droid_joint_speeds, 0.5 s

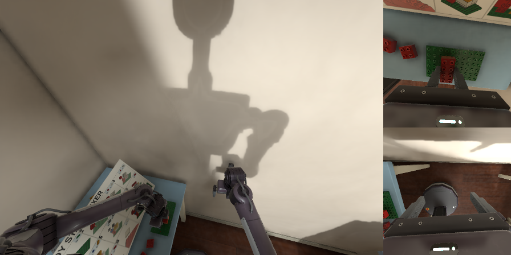R joints -4 1 -15 98 6 -93 9, 420 -139 148, 0 0 -100, 0 -100 0, 110. L joints 18 43 -63 94 -55 -47 19, 309 184 51, 0 1 -100, 100 -6 0, 30. Torso joints 916. Base. Camera 136 10 873, 73 8 -68, 10 -99 0

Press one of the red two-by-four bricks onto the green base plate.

[0.00, 0.00, 0.00, 0.00, 0.00, 0.00, 0.00, 0.00, -0.08, 0.06, -0.08, 0.05, 0.19, -0.01, -0.10, 0.83, 0.000, 0.000, 0.000, 0.000]
